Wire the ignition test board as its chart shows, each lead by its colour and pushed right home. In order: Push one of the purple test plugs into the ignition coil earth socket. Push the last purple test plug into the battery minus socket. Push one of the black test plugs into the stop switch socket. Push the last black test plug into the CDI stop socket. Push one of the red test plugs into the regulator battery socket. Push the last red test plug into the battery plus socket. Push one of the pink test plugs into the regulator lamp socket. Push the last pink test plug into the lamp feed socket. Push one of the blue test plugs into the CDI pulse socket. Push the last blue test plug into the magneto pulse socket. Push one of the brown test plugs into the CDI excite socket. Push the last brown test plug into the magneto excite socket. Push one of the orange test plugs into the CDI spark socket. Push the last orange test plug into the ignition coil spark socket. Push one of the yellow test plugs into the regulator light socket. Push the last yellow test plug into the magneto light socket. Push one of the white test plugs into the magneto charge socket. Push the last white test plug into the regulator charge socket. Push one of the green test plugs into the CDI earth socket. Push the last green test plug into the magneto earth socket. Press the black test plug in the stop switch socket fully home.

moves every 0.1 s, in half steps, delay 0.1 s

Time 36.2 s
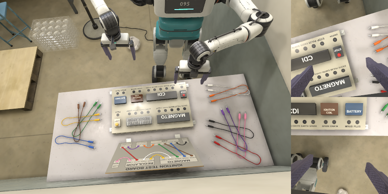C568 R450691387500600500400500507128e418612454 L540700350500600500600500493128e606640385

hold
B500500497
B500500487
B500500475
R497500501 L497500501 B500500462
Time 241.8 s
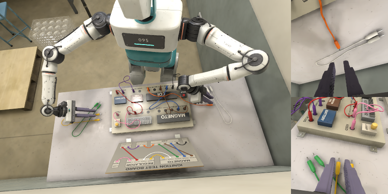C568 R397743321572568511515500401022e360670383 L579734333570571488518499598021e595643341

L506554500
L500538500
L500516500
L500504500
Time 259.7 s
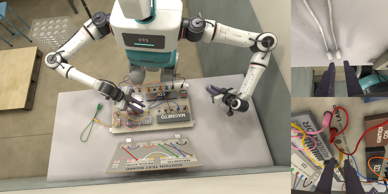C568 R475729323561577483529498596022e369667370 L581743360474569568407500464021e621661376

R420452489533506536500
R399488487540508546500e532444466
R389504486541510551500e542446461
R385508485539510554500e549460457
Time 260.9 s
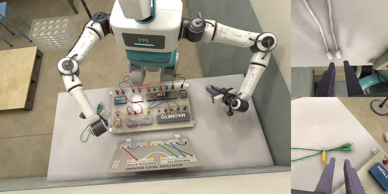C568 R407728314462580546566490574022e398651348 L581743360474569568407500464021e621661376

R444548491508500534500
R473558493503500518500
R490556497
R496546499
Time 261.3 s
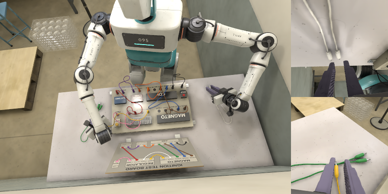C568 R397739312448568551569499572022e410663344 L581743360474569568407500464021e621661376

R498526499
hold
hold
hold
R503516499503498503500
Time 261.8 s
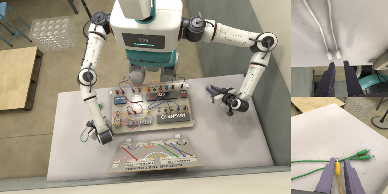C568 R397743312447568550569500573022e413668344 L581743360474569568407500464021e621661376

R503530499505498506500
R503534499505500506500
R500528500501500503478
R502516501
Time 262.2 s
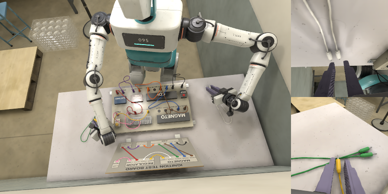C568 R397748312445565552569500573022e420675344 L581743360474569568407500464021e621661376

hold
hold
hold
hold
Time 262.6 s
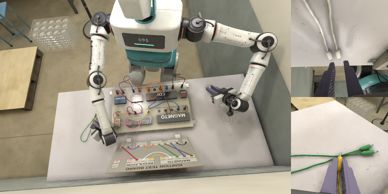C568 R397750312445565552568500573010e421676345 L581743360474569568407500464021e621661376

R500498500
R500482500
R502464501
R518444502495500496500
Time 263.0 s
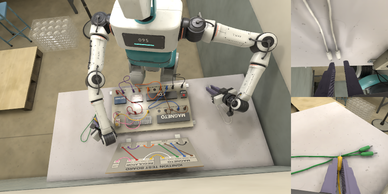C568 R397748312444565552568500573010e420675344 L581743360474569568407500464021e621661376

R540430506488502492500
R560420510483502488500
R574418513480502485500
R588426513473504481500e457418518
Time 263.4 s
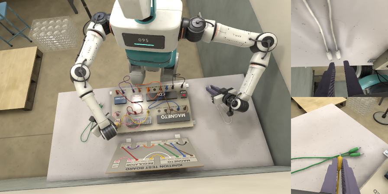C568 R407732313449574544568504573010e408659344 L581743360474568568407500464021e621661376

R600440515468504475500
R613462515462504469500
R621482515456506465500
R627492515453506462500
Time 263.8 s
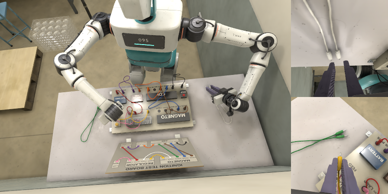C568 R429721316465591522571510570010e399643349 L581743360474568568407500464021e621661376

R630496514454506460500
R630496512454506458500
R630494512455504456500
R629490511455504456500e492496504
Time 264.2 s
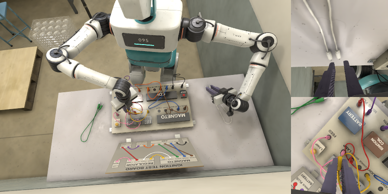C568 R456720319493599489577513563010e393640353 L581743360474568568407500464021e621661376

R630490514458504455500
R630488514458504455500
R625488514459504456500
R607498513466502460500
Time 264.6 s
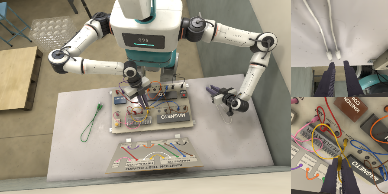C568 R484717322522588457582507557010e395640351 L581743360474569568407500464021e621661376

R582514511475500467500
R550536507485500481500e524556483
R522556503492500491500e520552490
R506558500e508546494
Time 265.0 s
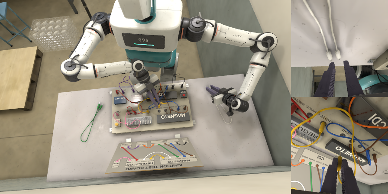C568 R499722324538574444583500556010e402652346 L581743360474569568407500464021e621661376

R500548500e504538499
R498526499e500520500
Re500504500
R498502499
